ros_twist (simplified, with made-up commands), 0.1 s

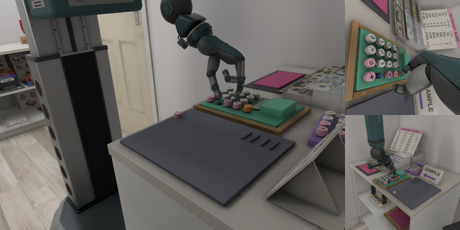R 533 123 838, 28 -29 -91, 72 69 0, 13, tips 15 27 124, 15 67 125, 7 43 70. Camera 880 -347 1041, -70 59 -40, 67 74 -7

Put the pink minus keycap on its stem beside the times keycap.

twist: {linear: {x: -0.188, y: -0.216, z: 0.010}, angular: {x: 0.01, y: 0.02, z: -0.43}}
gripper: {position: 0.013}
thumb: {thumb_x: 0.000, thumb_y: 0.000, thumb_z: 0.000}
index: {index_x: 0.000, index_y: 0.000, index_z: 0.000}
middle: {middle_x: 0.000, middle_y: 0.000, middle_z: 0.000}
